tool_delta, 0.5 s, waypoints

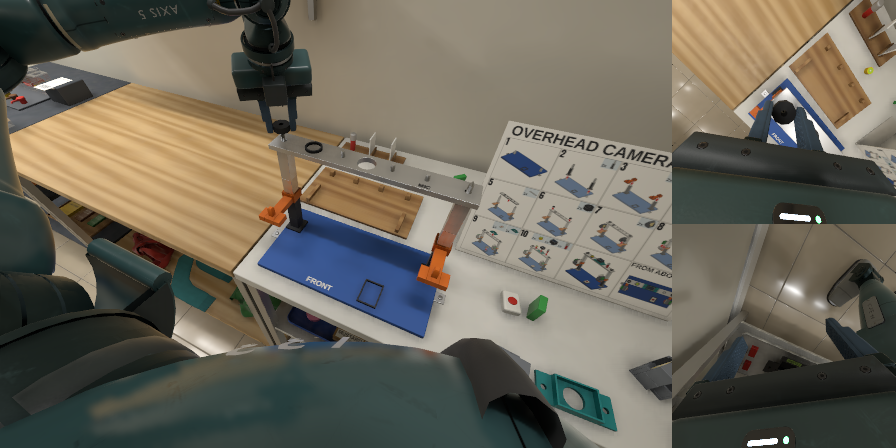R 366 898 -135, 1 100 0, -97 1 -26, 110. L -100 253 466, -6 96 28, 98 1 19, 31. Base. Head 26 49. Camera 1327, 0 75 66, 100 0 0

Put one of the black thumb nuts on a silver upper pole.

R500500500500500500500 L496500512500500500469
